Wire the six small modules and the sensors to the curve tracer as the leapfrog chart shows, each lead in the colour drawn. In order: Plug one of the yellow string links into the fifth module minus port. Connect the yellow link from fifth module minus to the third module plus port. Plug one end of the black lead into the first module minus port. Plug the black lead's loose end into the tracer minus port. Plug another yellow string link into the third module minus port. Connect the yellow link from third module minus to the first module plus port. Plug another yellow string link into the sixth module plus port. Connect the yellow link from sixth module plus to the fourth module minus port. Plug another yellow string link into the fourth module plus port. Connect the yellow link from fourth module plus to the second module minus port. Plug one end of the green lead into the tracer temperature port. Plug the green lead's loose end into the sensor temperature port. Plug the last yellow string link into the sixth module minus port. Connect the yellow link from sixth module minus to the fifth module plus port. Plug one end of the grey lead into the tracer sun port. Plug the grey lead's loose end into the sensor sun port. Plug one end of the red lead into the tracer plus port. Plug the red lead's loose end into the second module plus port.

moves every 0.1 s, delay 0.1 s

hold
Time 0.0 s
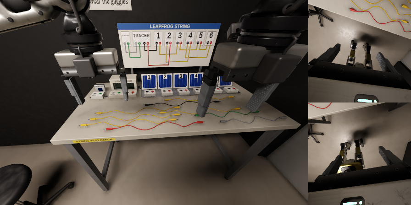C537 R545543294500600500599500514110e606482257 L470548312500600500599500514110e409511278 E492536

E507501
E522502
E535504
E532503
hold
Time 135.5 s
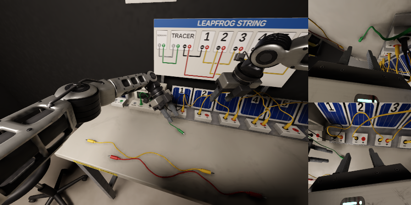C537 R576567340498593537600501504056e622512265 L530596339555571457562500579045e459544304 E500537

R558485493492502499500e512509480 L501510501
R550488493493502499500e508509487 L500506501500500500500
R536492495495502499500 L500503501
R522495498497501499500
R511497499
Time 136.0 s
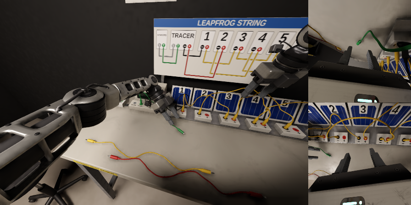C537 R601561336499596527600501500059e628517255 L531600340556571457561500579045e462548303 E500537

hold
hold
hold
L503504497500499500493
L507509493500498500482
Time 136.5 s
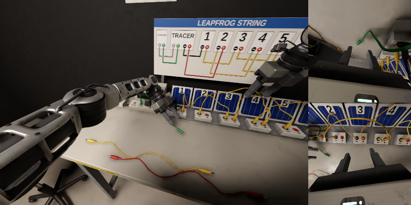C537 R603560336500597526600500500059e628518255 L531600340556571457560500580045e462548303 E500537

L512515488500496500500
L515517486500495500497
L513516488500496500500
L509513492500498500500
L505509496
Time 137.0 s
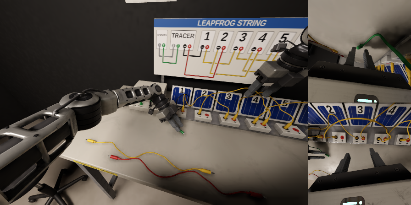C537 R603560336500597526600500500059e628518255 L537608334559571461555500583024e458551303 E500537

L503506498
hold
hold
L500500500500500500487
hold
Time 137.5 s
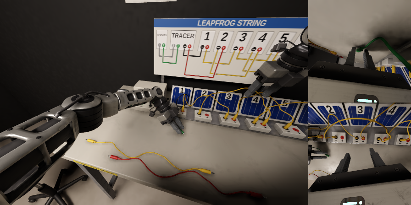C537 R603560336500597526600500500059e628518255 L538610333559571461555500584024e459552303 E500537

hold
L500500500500500500497
hold
L500499500500500500494
L500500500500500500495
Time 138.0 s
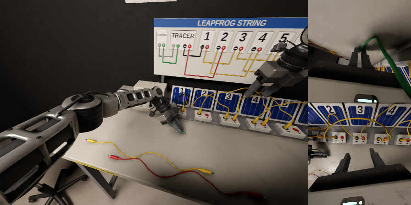C537 R603560336500597526600500500059e628518255 L538610333559571461555500584011e459552303 E500537

L500503500
L500505500
L500505500
L500500500500500500500
hold
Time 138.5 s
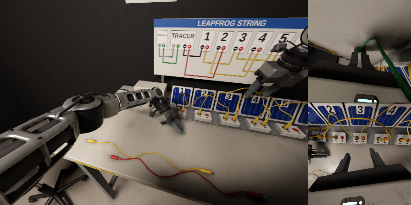C537 R603560336500597526600500500059e628518255 L538610333559570461555500584010e459553303 E500537

hold
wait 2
L501501500
L501502499
hold
hold
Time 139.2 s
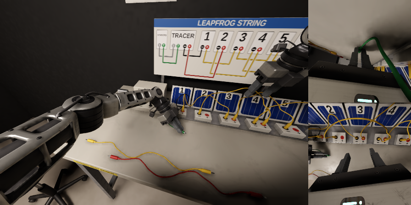C537 R603560336500597526600500500059e628518255 L539610333559570461555500584010e459553303 E500537

hold
L500498499
L499492500500500501500
L495483503503502502500
L489476506507504503500
L479471511512508504500
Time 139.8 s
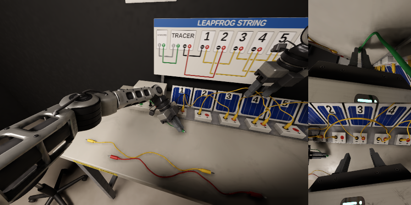C537 R603560336500597526600500500059e628518255 L538607333558572462556499583010e457550303 E500537

L470469515517511506500
L463470519521513508500e477461501
L457473520523515509500
L452480521524515510500
L448488521524515510500
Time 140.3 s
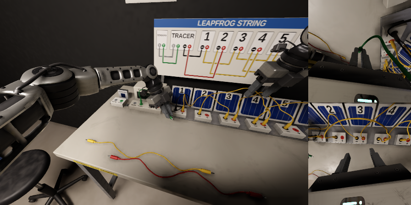C537 R603561336500597526600500500059e628518255 L518590343540590481575480563010e442530304 E500537

L445494521524515510500e464478491
L442499520524515510500e461481488
L441500520524515509500e459485485
L441500521523515509500
L443499522523515510500
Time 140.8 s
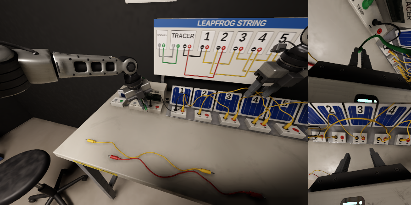C537 R603561336500597526600500500059e628518255 L491588353524596512591473532010e425522299 E500537

L445500523524515510500
L449500528524515509500e468500481
L454502533524515509500e475503484
L462503538524514509500
L469506541522513508500
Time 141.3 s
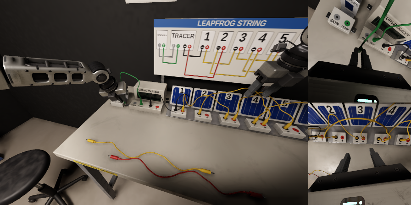C537 R603560336500597526600500500059e628518255 L463588367517586548599484495010e407521289 E500537

L478508541518511507500
L486509537513508505500
L495510528508504503500
L500511518e513506510
L502510509e509503506
